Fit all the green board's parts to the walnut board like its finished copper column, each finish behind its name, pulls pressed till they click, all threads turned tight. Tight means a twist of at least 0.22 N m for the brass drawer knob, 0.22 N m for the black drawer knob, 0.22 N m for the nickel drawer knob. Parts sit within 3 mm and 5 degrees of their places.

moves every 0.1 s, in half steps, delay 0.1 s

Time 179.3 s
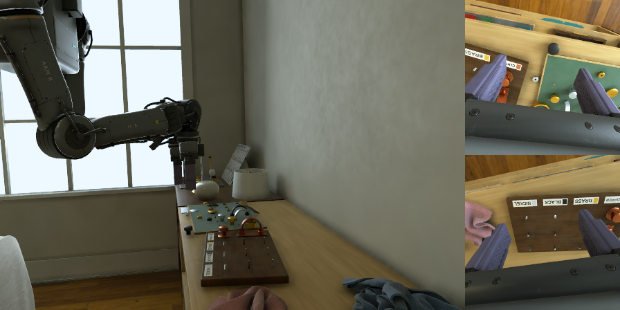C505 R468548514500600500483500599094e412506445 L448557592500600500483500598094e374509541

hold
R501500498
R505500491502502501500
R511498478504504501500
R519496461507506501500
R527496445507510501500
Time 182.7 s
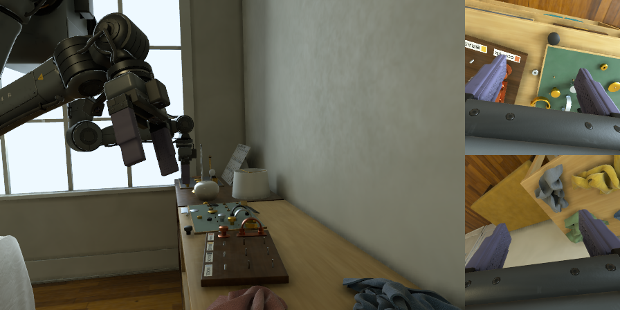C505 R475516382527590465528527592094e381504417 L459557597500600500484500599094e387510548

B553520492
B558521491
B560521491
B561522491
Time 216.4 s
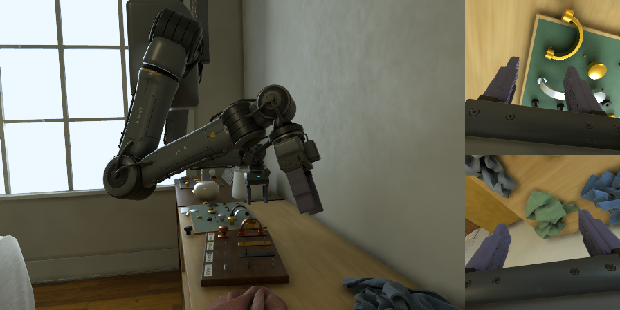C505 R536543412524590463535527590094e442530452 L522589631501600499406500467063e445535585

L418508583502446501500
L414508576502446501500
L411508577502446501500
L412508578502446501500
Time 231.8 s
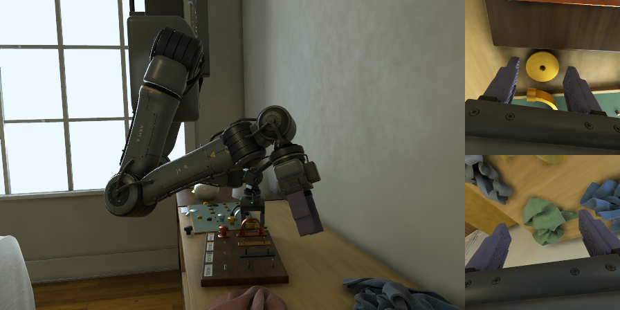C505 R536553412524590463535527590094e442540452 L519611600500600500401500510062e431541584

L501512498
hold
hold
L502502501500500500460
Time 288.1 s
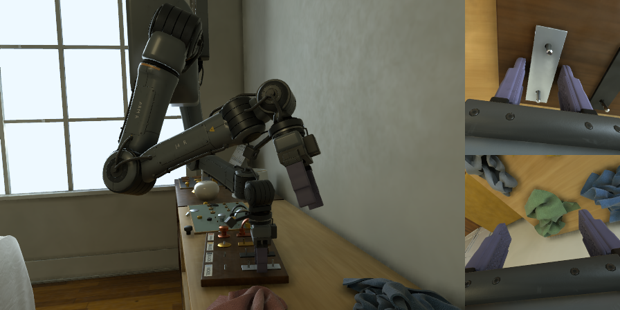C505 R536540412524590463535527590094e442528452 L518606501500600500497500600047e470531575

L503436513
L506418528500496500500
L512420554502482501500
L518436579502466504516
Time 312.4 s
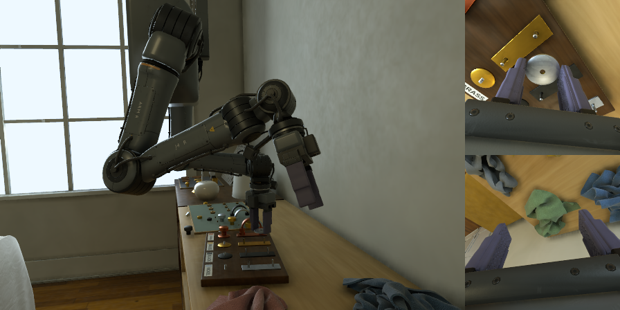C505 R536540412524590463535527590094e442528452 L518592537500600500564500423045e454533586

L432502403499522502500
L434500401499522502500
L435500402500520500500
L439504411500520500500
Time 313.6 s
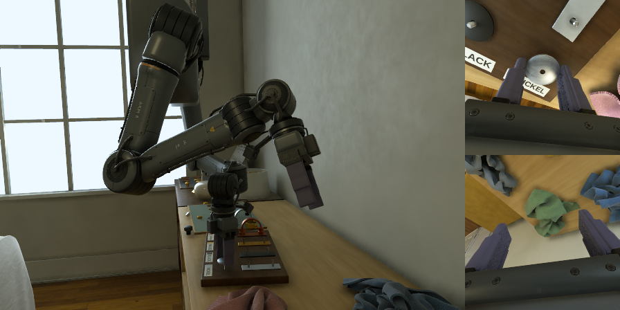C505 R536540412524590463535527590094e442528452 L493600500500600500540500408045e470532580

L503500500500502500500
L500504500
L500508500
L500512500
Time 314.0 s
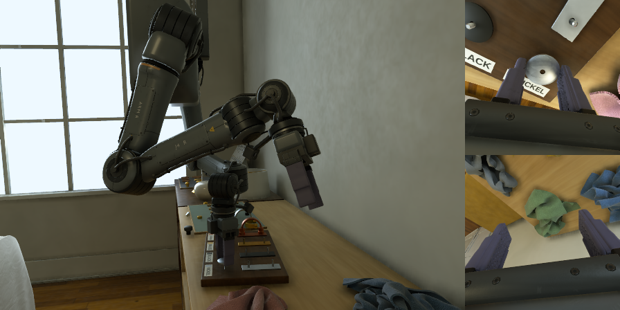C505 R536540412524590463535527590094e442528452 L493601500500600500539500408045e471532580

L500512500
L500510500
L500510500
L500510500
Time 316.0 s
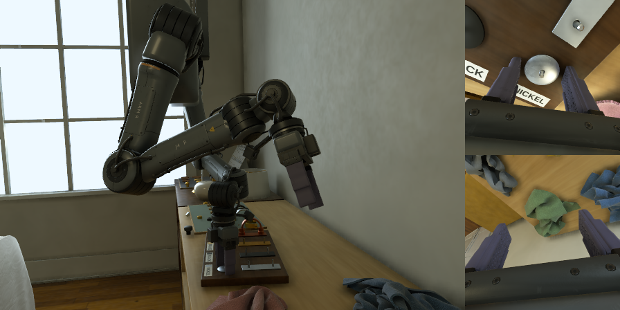C505 R536540412524590463535527590094e442528452 L493606500500600500539500408058e475531581

L503462505
L518448522500496500500
L536446548500492500480
L553468577503488500500
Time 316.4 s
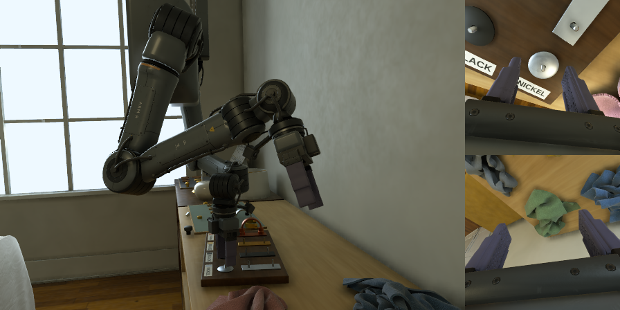C505 R536540412524590463535527590094e442528452 L496597503500600499541500409058e464533581

L566492596504486501500
L573500600503484500500
L572500598503484500500
L571500600504484498500
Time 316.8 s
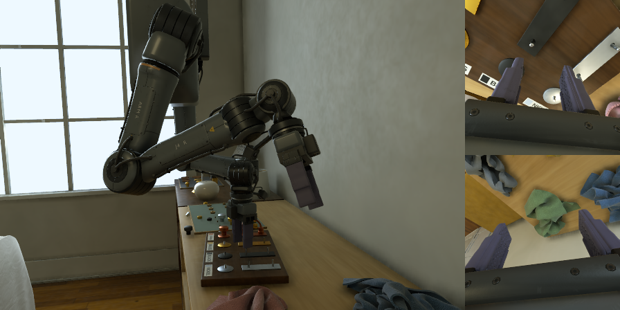C505 R536540412524590463535527590094e442528452 L510595524499600501551501414038e458533585

L571500600504484498500
L573500600504484501500
L572500598503484500500
L572500595504486498500
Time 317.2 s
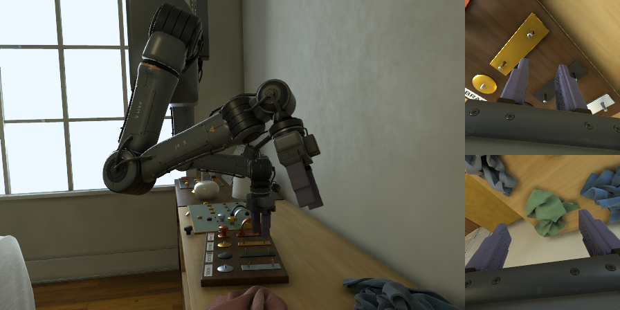C505 R536540412524590463535527590094e442528452 L526595546499600503561503421038e458533585

L572500601504486498500
L571500600503484500500
L568500600503484500500
L564500602504484498500
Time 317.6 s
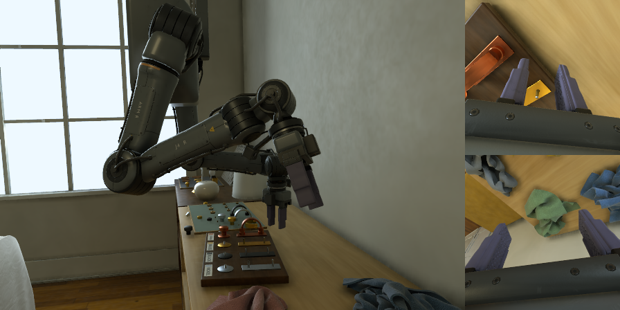C505 R536540412524590463535527590094e442528452 L542595569498600505570505429038e467533588

L559500608504482498500
L550500612504482498500
L542500612504482498500
L531500616504480498500
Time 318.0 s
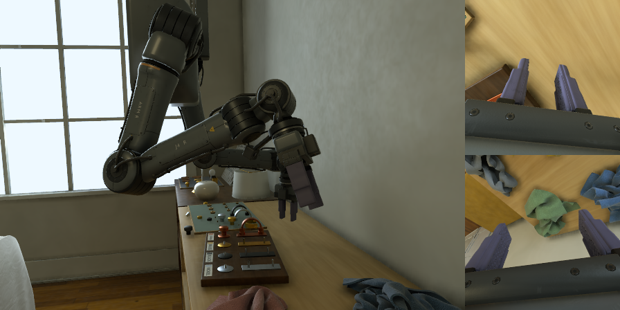C505 R536540412524590463535527590094e442528452 L554595593498600507579506439038e476531598

L523500620504478498500
L509500621504480498500
L499500621504480498500
L483502618504478498500
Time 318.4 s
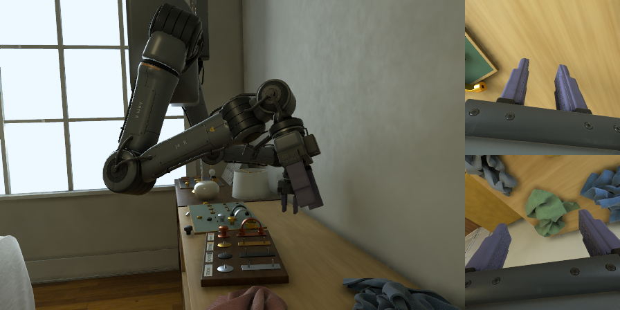C505 R536540412524590463535527590094e442528452 L558595620498600510588506453038e479528610

L471500616504478498500
L458500613504480498500
L448502610504480498500e463492539
L438502604504482498500
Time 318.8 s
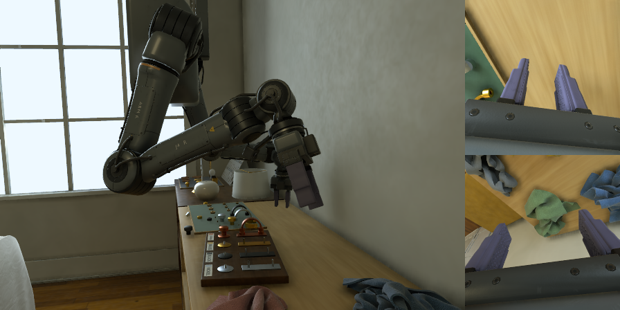C505 R536540412524590463535527590094e442527452 L550595646497599512594506468038e473525620

L429500599504482498500
L422500594504482498500
L417500587504484498500
L413500584504484498500
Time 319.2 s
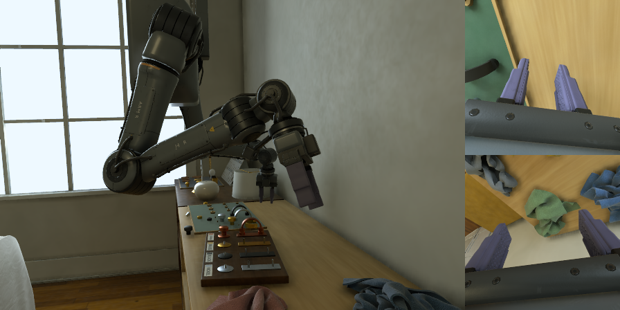C505 R536540412524590463535527590094e442527452 L534596668497599514598506482038e462523628

L408502580504484498500e442488520
L407502579503484500500
L406500576501484498500
L407500579504484498500
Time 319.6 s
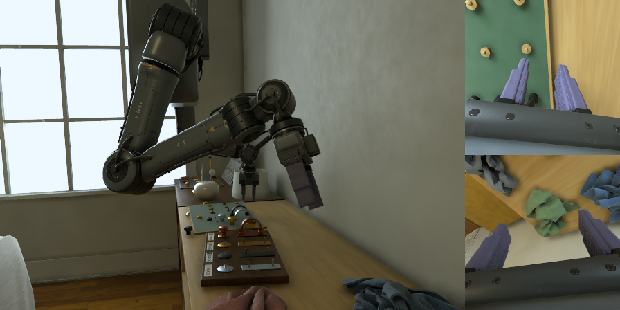C505 R536540412524590463535527590094e442527452 L513596685496599516600505494038e449520633

L407500579504486498500
L406500576504486498500e455478520
L408500577504484498500e462478518
L406502576503484497500e467474522
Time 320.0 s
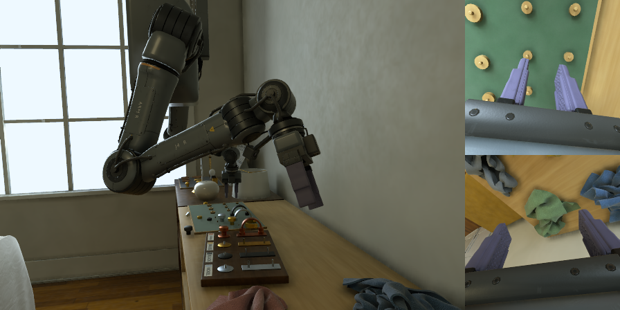C505 R536540412524590463535527590094e442528452 L492596703496598518600503506038e439514638

L408500577503486497500e471470525
L409500575504486498500e478470526
L417502569504486498500e487472525
L433514553503488500500
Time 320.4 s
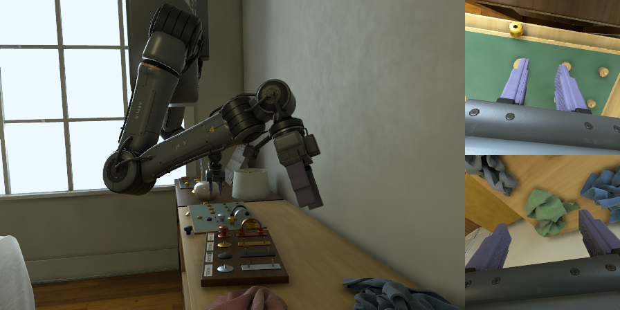C505 R536540412524590463535527590094e443528452 L472596720496598519598501517038e435508644

L453526539503492500500
L475532521
L492528506
L500516500
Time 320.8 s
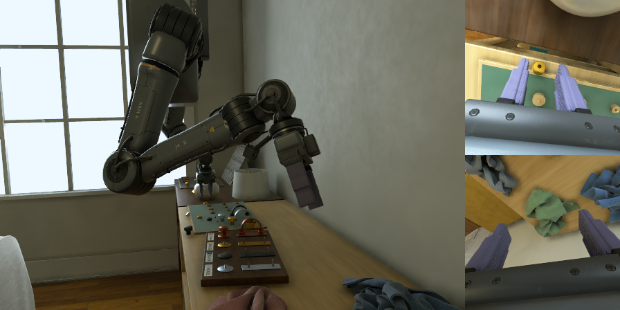C505 R536540412524590463535527590094e442528452 L463602727495598520598500522038e438505648

hold
hold
L498500499499508494500
L500498497499520486500
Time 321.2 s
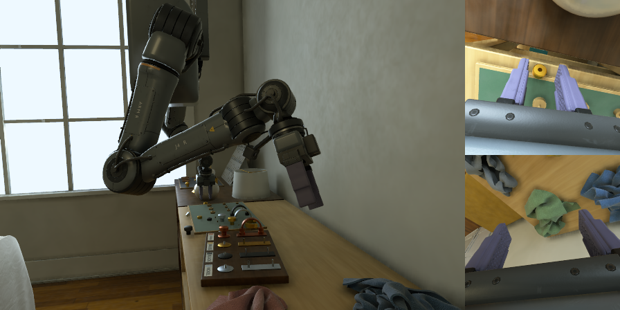C505 R536540412524590463535527590094e442528452 L463603727496598521598499521038e437505647

L497496497501528480500
L498494499501532477500
L500496497501528480500
L500496500503518487500
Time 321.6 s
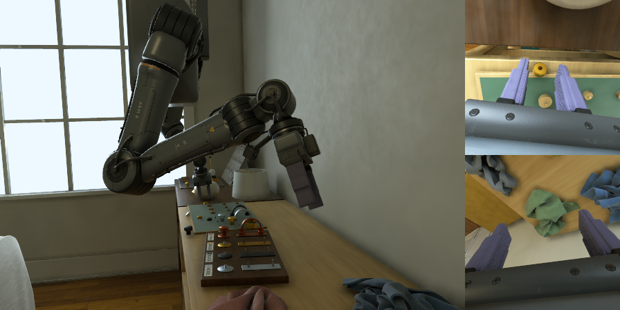C505 R536540412524590463535527590094e442528452 L463602727515597520599485500038e432503648

L500498497502508494500
hold
hold
hold
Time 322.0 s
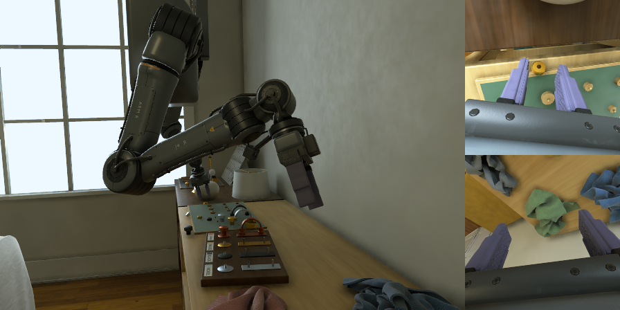C505 R536540412524590463535527590094e442528452 L463602726520596520598481494038e431503647

L502502501500494503500
L502502501501488508500
L502504501501480514500
L500504503502474520500
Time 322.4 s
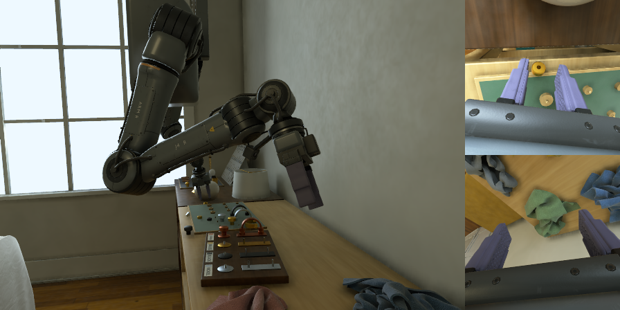C505 R536540412524590463535527590094e442528452 L463602727512597522599487503038e432504646

L502504501503476518500e515516491
L502502501503478515500
L498502499503482513500
L500500503504490508500
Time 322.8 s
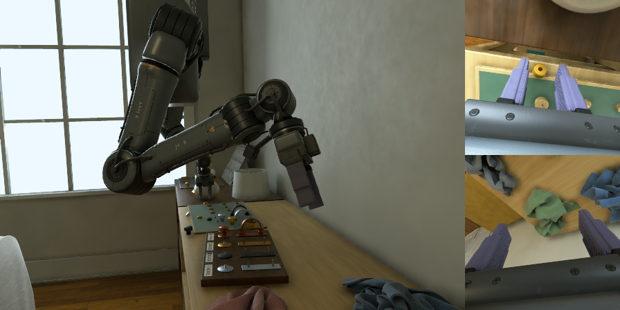C505 R536540412524590463535527590094e442527452 L463603727497597525598498520038e435507645

L500502503502496504500
L500500500
hold
hold
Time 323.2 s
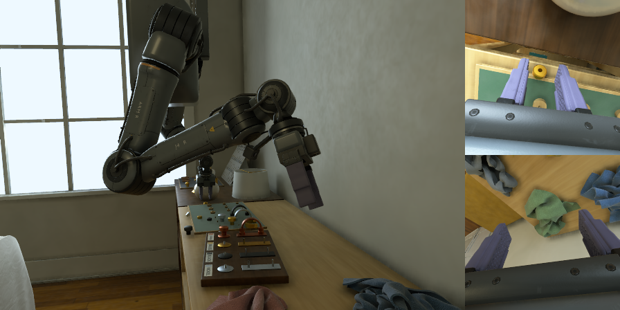C505 R536540412524590463535527590094e442527452 L463603727494597525598500521038e435507645

L500508497498508499500
L501516496496514499500
L500522497496510499500
L502524501498504499500
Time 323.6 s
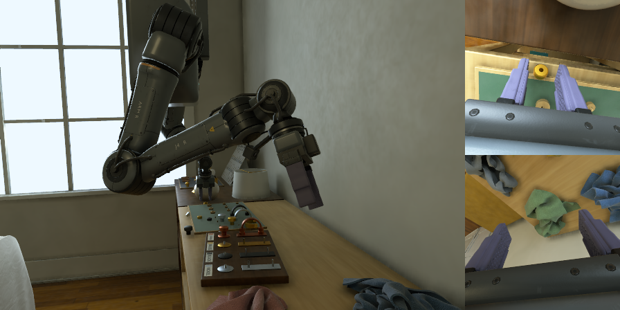C505 R536540412524590463535527590094e442527452 L463606726497597523599500515038e437507646

L500524503500502500500
L499520504
hold
hold
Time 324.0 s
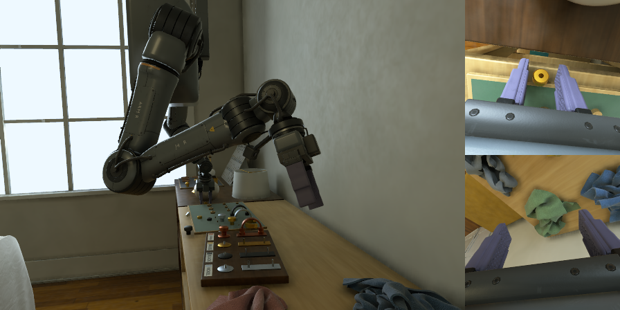C505 R536540412524590463535527590094e442527452 L463610727497597523599500514038e441506647

hold
L500502500500500500462
L500502500
hold
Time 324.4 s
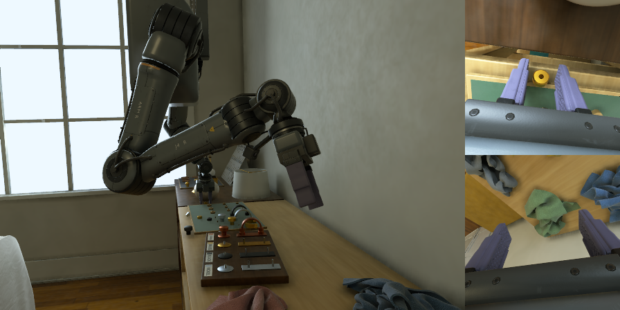C505 R536540412524590463535527590094e442527452 L463610727497597523599500514033e441506648

hold
hold
hold
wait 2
L500482500
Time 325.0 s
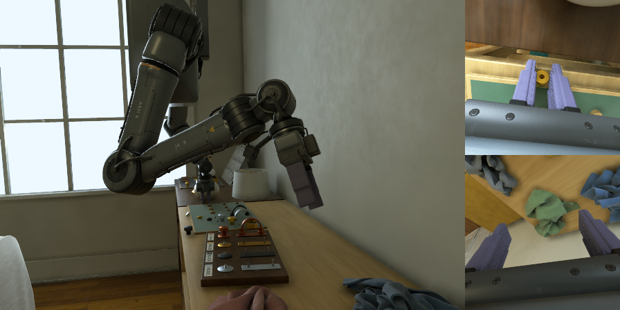C505 R536540412524590463535527590094e442527452 L463610727497597523599500514021e441507647

L503460497
L512444479e452506476
L524436455e447516461
L538454425e457524449
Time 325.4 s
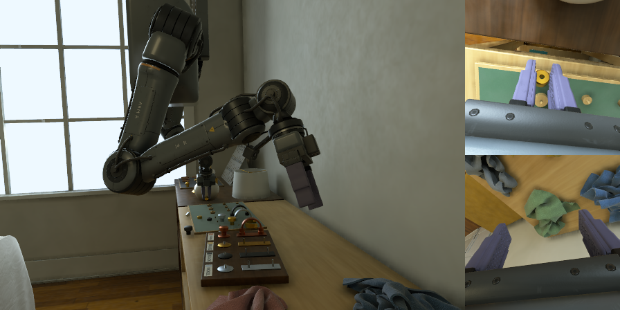C505 R536540412524590463535527590094e442528452 L466599722497597524599500514021e431508642

L553480404e473532441
L559492393e484536440
L561492392e493538440
L559490393e502536442
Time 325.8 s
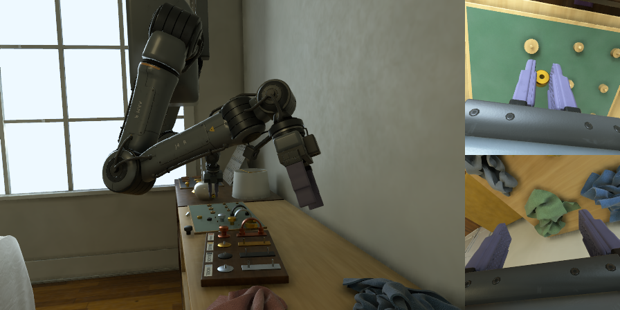C505 R536540412524590463535527590094e442527452 L478595700497597524599500514021e426515629

L562488393e510536441
L562484393e518536440
L561478395e529538436
L560474396e544540428
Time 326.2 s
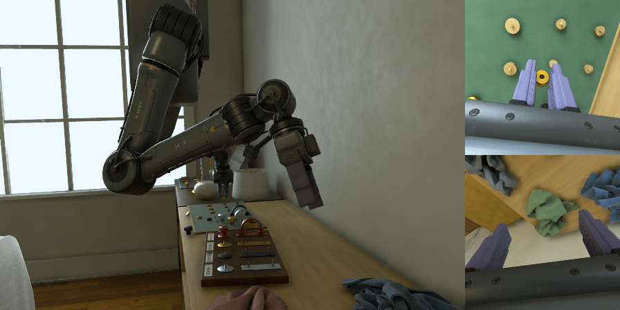C505 R536540412524590463535527590094e442528452 L491591676497597524599500514021e429523615

L558472398e560546402
L559472401e560540389
L555478405e545524410
L544492422e512506461
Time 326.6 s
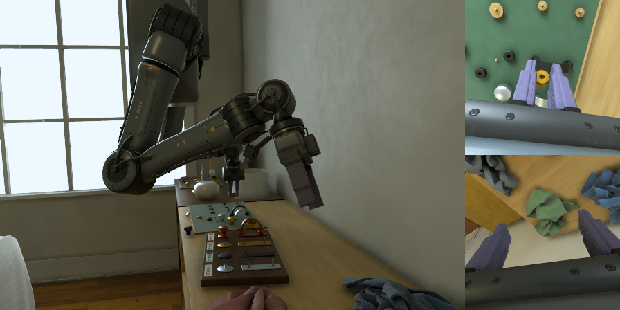C505 R536540412524590463535528590094e442527452 L503585654497597523599500514021e440531594

L532508446
L516522471
L507526488
L503516497
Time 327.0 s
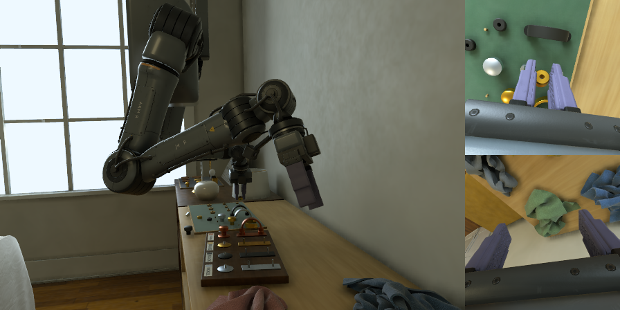C505 R536540412524590463535527590094e442528452 L508588646497597524599500514021e435529599

hold
hold
B500500499
L500500500 B500500492
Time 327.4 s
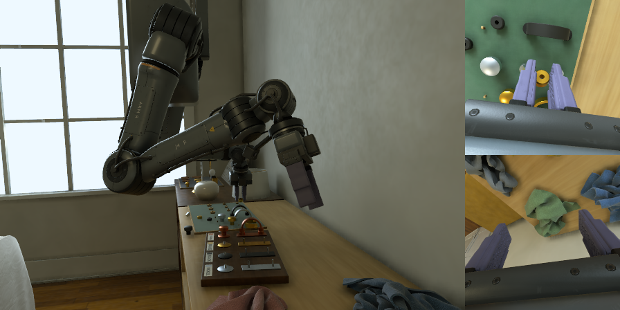C505 R536540412524590463535527590094e442528452 L508589646497597523599500514021e435529600

B500500479
B500500465
B499500452
B499500442
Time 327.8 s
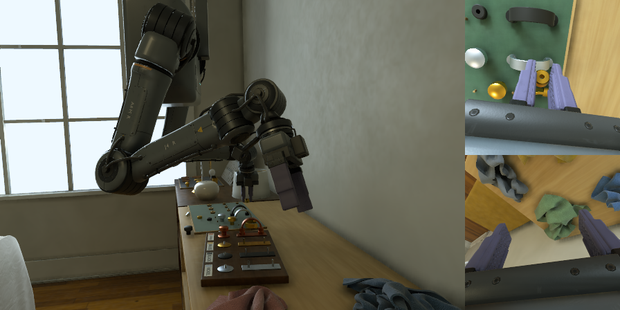C505 R524540404520590461544527586094e435528454 L520589640499597524600500504021e442529601

B500500434
B500500430
B499500429
B499500432
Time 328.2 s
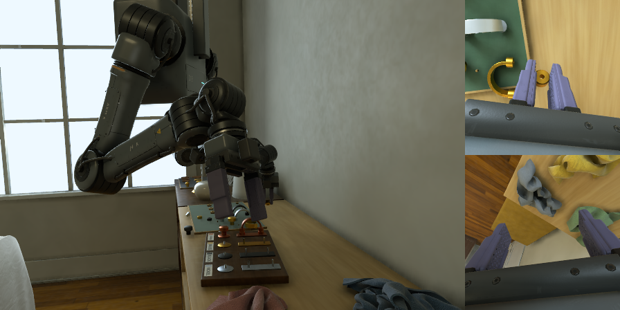C505 R496540392512590458561527574094e420528460 L542589624504597523599500483021e458529602

B499500438
B500500447
B500500458
B500500471
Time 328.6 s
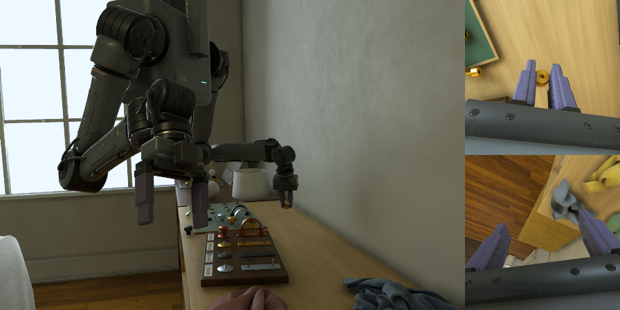C505 R473540387505590456573527563094e409528467 L557589607508597522594500466021e471529600

B500500485
hold
hold
hold
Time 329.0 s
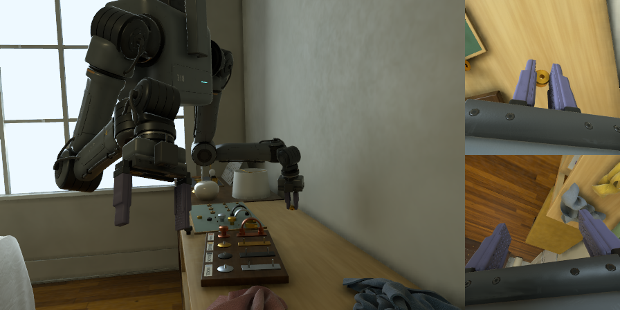C505 R469540386503590456574527561094e407528468 L559589605509597522593500464021e473529600

hold
hold
R500494500 L500494500e500494500
R500482500e500482500 L500482500e500482500
R500466500e500468500 L500466500e501468498
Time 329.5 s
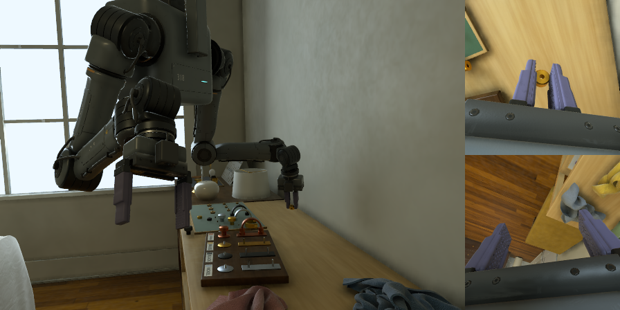C505 R469538386503590456574527561094e407526467 L559587605509597522593500464021e473527600

R500454500e503460500 L500454500e500462490
R500448500e505460497 L500448500e501464477
R500454500e504462498 L501452498e500464484
R500462500e500460500 L500460500e500460500
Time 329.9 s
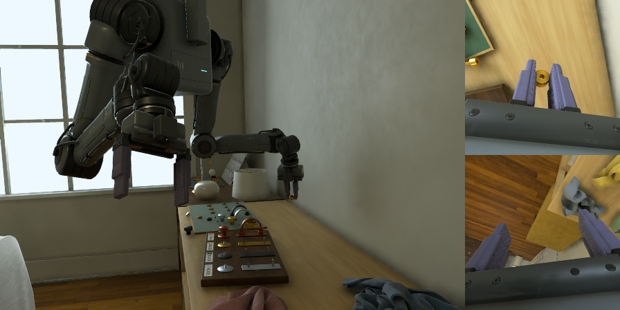C505 R469527386503590456574527561094e408517467 L559576605509597522593500464021e473519596

R500464500e498460499 L499462502e501458506
R500466500e497458500 L500466500e500458510
R500476500e493460505 L501476498e500456526
hold
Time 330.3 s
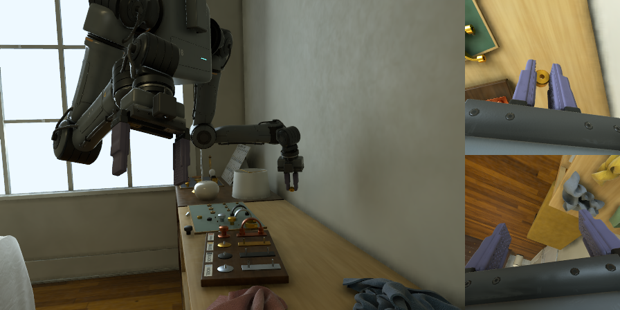C505 R469520386503590456574527561094e407508467 L559569604509597522593500464021e473509599

hold
R500498500
hold
hold
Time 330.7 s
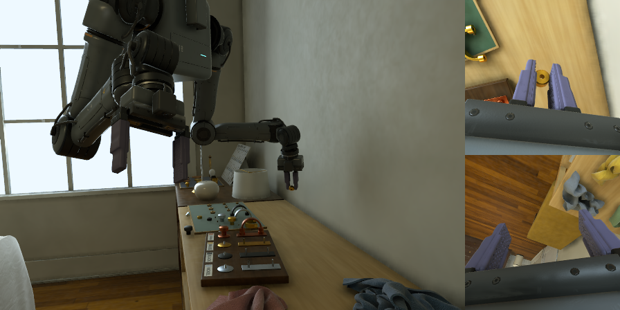C505 R469520386503590456574527561094e407508468 L559569605509597522593500464021e473509600

L499506489501506496500
L499514473500514490500
L498520462501522486500e505434644
L494526448501526483500e531416650
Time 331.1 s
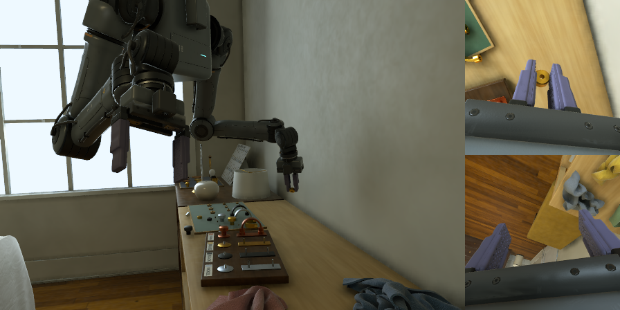C505 R469520387503590456574527561094e407507468 L559571600517596522589495455021e473501620

L487530443502528481500e559416629
L488530446502528481500e580428595
L488528449504526483500e592448558
L490524450504524483500e592470527
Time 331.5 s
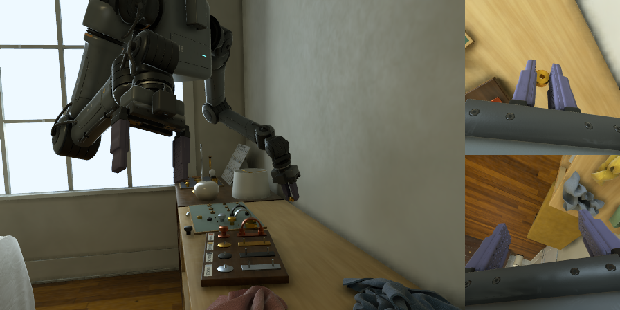C505 R469520387503590456574527561094e407507467 L557578587534592520577485438021e490486640

L489522454507524482500e581490499
L485522459510522482500e566508479
L483520460510522482500e548526464
L482518459510522482500e534538453
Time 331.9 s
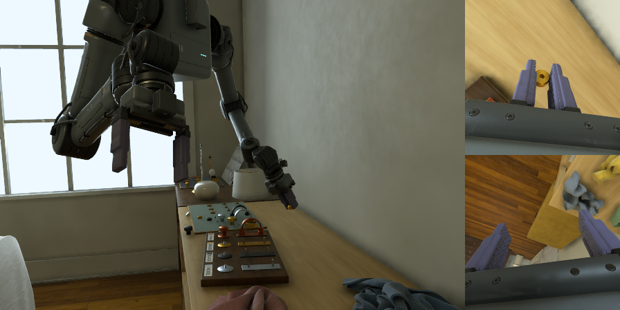C505 R469520387503590456574528561094e407507467 L554583578549585518562480424021e504488637

L473518454514524480500e523550434
L465518448518528476500
L456514443520528473500e473566413
L444510439524530468500e416568410
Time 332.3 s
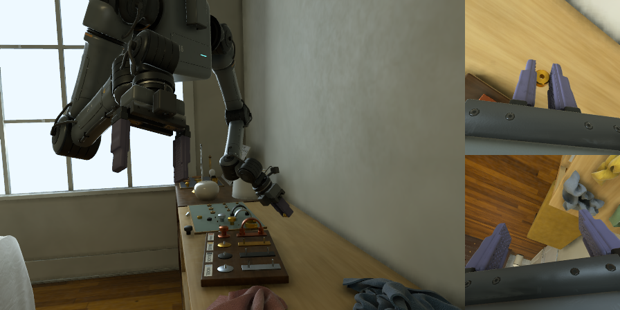C505 R469520387503590456574527561094e407507467 L547587566567573515541481411021e505500621

L430508440528530466500e358558414
R498500499 L422506446530528467500e340538417
L431510458529522472500e367520419
L450522469522516479500e413510423
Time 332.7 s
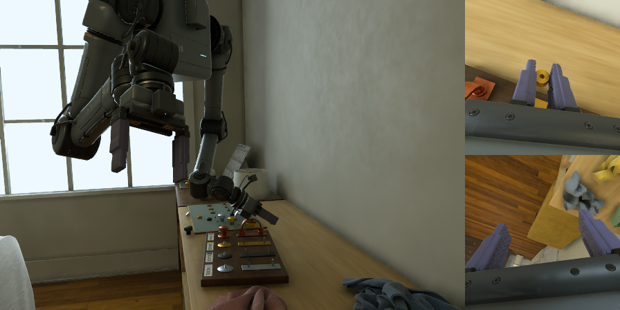C505 R469520386503590456574527561094e407508467 L532588554585552513518494402021e476509602

L470530480513510487500e448506437
L484530492e470504457
L491524498e485502474
L497512500
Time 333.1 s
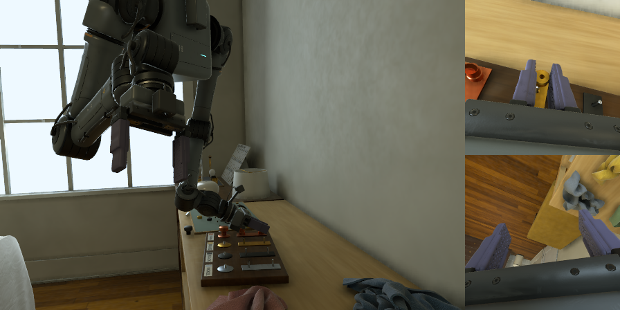C505 R469520386503590456574527561094e407507467 L528594551588546512514499401021e468509592

hold
L500502500500500500500
hold
L500500500
